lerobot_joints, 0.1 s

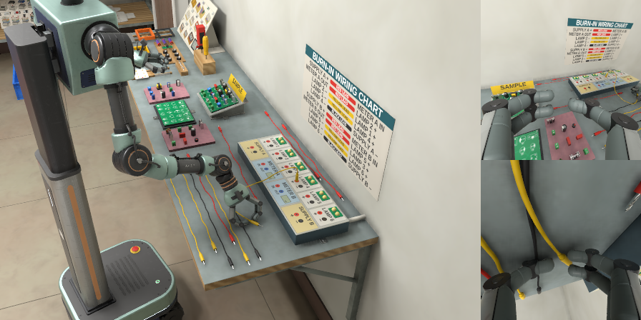R joints -13 23 83 -14 -61 20, 369 -520 8, 21 -55 -81, 96 -4 27, 18, tips 0 -18 129, 12 17 130, -12 17 131. L joints -32 21 139 48 -38 60, 422 148 324, 77 -54 -33, -58 -82 0, 18, tips 0 18 130, 12 -17 130, -12 -17 130. Torso joints 870. Base. Camera -381 -1540 1197, 46 67 -59, 82 -57 0
{"right_j1.pos": -13.2, "right_j2.pos": 23.3, "right_j3.pos": 83.4, "right_j4.pos": -14.2, "right_j5.pos": -60.8, "right_j6.pos": 20.5, "right_grip.pos": 14, "right_thumb_x.pos": 0.0, "right_thumb_y.pos": -17.6, "right_thumb_z.pos": 128.8, "right_index_x.pos": 11.5, "right_index_y.pos": 17.1, "right_index_z.pos": 130.3, "right_middle_x.pos": -11.5, "right_middle_y.pos": 16.9, "right_middle_z.pos": 130.6, "left_j1.pos": -31.8, "left_j2.pos": 21.0, "left_j3.pos": 138.7, "left_j4.pos": 48.0, "left_j5.pos": -38.3, "left_j6.pos": 59.6, "left_grip.pos": 14, "left_thumb_x.pos": 0.0, "left_thumb_y.pos": 18.2, "left_thumb_z.pos": 129.7, "left_index_x.pos": 11.5, "left_index_y.pos": -17.1, "left_index_z.pos": 130.4, "left_middle_x.pos": -11.5, "left_middle_y.pos": -17.1, "left_middle_z.pos": 130.4, "t1.pos": 870.4, "forward.pos": 0.0, "left.pos": 0.0, "turn_left.pos": 0.0}

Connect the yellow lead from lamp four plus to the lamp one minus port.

{"right_j1.pos": -12.8, "right_j2.pos": 23.2, "right_j3.pos": 82.2, "right_j4.pos": -14.1, "right_j5.pos": -59.9, "right_j6.pos": 20.6, "right_grip.pos": 8, "right_thumb_x.pos": 0.0, "right_thumb_y.pos": -13.6, "right_thumb_z.pos": 129.4, "right_index_x.pos": 11.5, "right_index_y.pos": 12.6, "right_index_z.pos": 130.3, "right_middle_x.pos": -11.5, "right_middle_y.pos": 12.4, "right_middle_z.pos": 130.6, "left_j1.pos": -31.6, "left_j2.pos": 20.4, "left_j3.pos": 138.7, "left_j4.pos": 47.8, "left_j5.pos": -38.9, "left_j6.pos": 59.3, "left_grip.pos": 15, "left_thumb_x.pos": 0.0, "left_thumb_y.pos": 18.7, "left_thumb_z.pos": 129.2, "left_index_x.pos": 11.5, "left_index_y.pos": -17.0, "left_index_z.pos": 130.6, "left_middle_x.pos": -11.5, "left_middle_y.pos": -17.0, "left_middle_z.pos": 130.7, "t1.pos": 870.0, "forward.pos": 0.0, "left.pos": -0.1, "turn_left.pos": 0.0}
